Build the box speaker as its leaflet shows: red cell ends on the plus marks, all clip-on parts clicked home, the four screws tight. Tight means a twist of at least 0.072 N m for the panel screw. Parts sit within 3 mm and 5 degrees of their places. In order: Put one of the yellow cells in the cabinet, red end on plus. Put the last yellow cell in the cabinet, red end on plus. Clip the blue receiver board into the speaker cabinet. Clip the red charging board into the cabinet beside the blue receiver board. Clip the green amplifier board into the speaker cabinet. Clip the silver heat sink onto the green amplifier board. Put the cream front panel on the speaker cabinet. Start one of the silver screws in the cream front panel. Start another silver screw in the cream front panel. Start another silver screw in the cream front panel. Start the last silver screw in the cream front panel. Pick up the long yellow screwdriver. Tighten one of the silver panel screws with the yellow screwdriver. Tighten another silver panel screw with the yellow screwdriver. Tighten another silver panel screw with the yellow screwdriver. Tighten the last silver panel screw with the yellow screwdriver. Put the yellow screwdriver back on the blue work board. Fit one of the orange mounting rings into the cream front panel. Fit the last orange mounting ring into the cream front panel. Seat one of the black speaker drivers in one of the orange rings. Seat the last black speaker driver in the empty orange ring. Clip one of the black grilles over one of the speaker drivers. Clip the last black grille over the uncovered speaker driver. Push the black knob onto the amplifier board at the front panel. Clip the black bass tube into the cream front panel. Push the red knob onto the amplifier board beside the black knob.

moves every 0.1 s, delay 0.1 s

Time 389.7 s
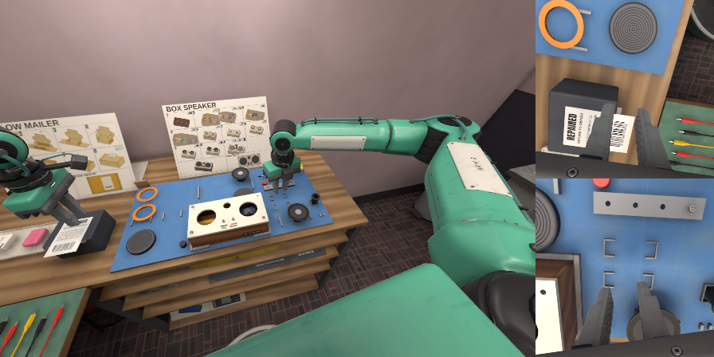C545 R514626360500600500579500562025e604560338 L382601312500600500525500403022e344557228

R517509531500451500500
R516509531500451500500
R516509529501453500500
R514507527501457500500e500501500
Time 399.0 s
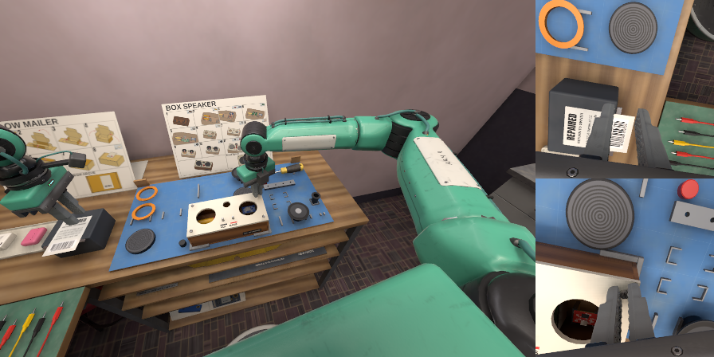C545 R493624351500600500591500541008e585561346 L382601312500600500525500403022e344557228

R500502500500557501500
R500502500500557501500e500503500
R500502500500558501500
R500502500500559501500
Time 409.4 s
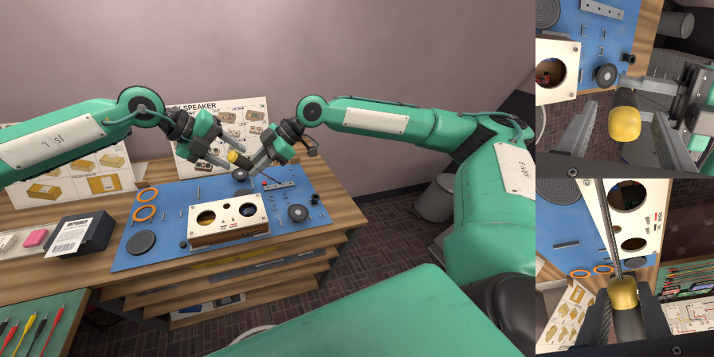C545 R489589343431571483525500403027e617556331 L483578342569570519568429518055e371554279

L511511502
L508507501
L504503499
hold
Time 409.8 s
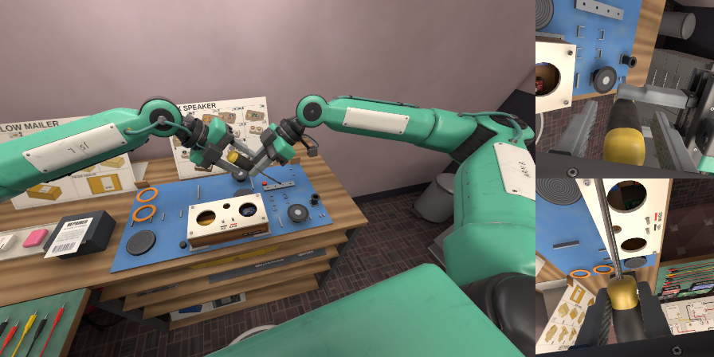C545 R489589343431571483525500403027e617556331 L487582343569570519568429518055e373555281

hold
L499499498501500500460
L499499499501500500460
L500499499500500500460
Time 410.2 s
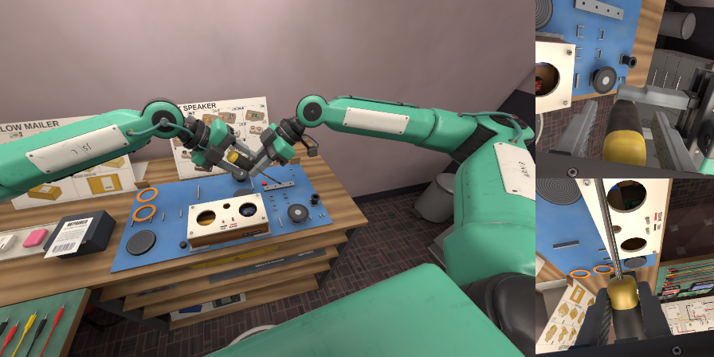C545 R489589343431571483525500403027e617556331 L487582343569570519568429518051e373555281

L500499499500500500471
hold
hold
R499499498500500500528
hold
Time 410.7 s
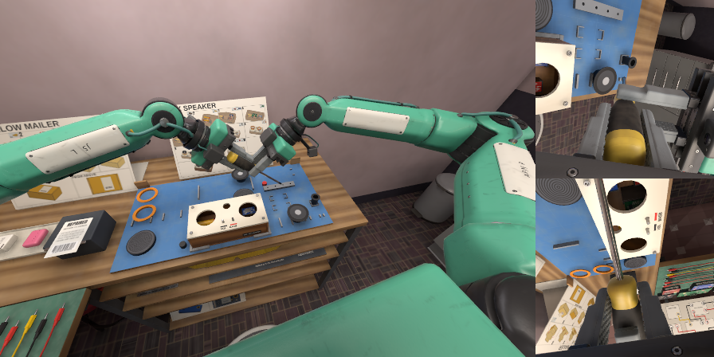C545 R489589343431571482525500403027e617556331 L487582343569570519568429517029e373555281

hold
hold
R502498499 L499499498500500500500
R505494500
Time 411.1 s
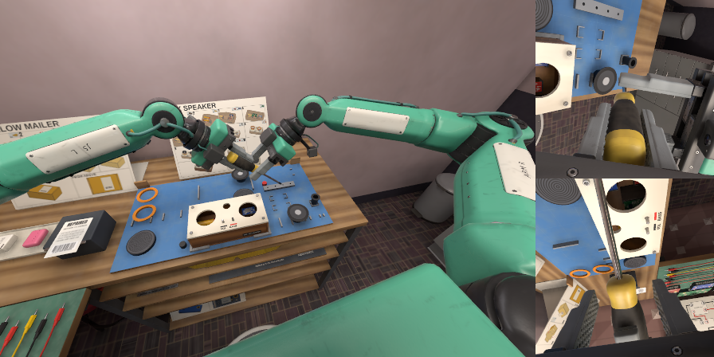C545 R489589343431571482525500403055e617556331 L487582343569570519568429517029e373555281

R511488502
R518481503501500500500 L500498499
R527479504501500498500
R535483506501500495500
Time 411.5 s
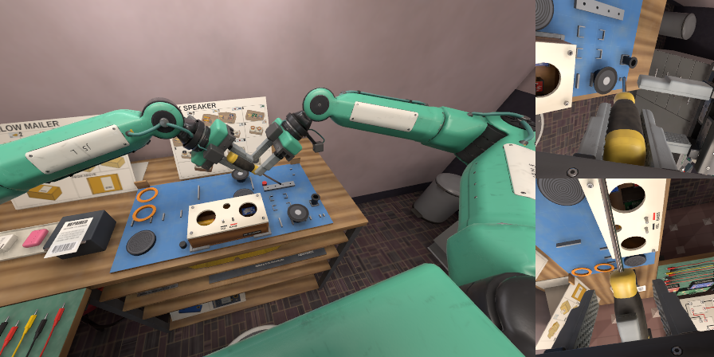C545 R495583344432571483525501403055e622554326 L487582343569570519568429518029e373555281

R541494507502500490500
R545507507504500485500
R546517506505500482500e513493487 L500499499497497501500
R548522506505500481500 L501499500493493503500
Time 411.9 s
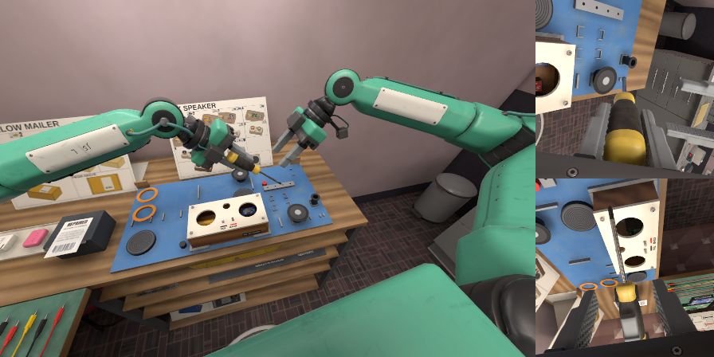C545 R513583348444582486524501403055e630552320 L487582343568570519568429518029e373554281

R550524506505500480500 L502499502487487506500
R550524506505500480500 L503499504480480509500
R550523507505500480500 L504499505477474511500
R549523507505500480500 L504498504477471512500
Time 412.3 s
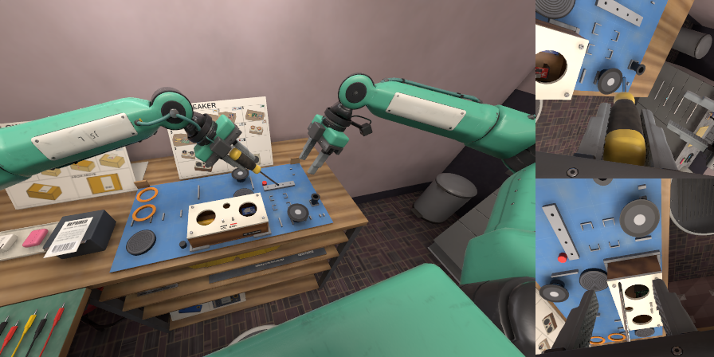C545 R534593351469595493525501403055e635553314 L488582345557581516566444549029e381543286

R546521506504500481500 L503497504479469513500
R540518505504500483500 L502497504481468514500
R530513503503500487500e503499496 L503497505483468514500
R520508502502500491500 L503497505485467515500
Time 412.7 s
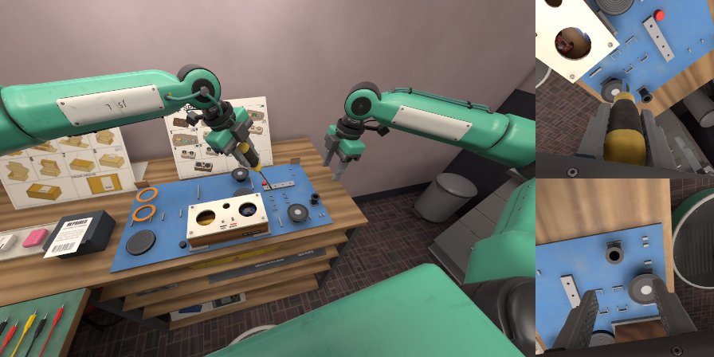C545 R551601354491600498525500403055e638554311 L490582347536593511546472585029e391531290

R511504501502500495500 L503497505487466515500
L503497504490466515500
R500499498500500499500 L502496503493470514500
L501496502496478511500
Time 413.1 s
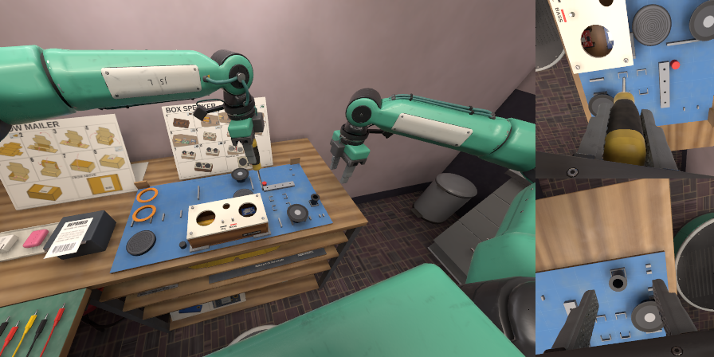C545 R557604355499600500525500403055e638554309 L491581350509600502495498600029e413518295

R499499499 L500497501498487506500
hold
hold
L500499498500500500500
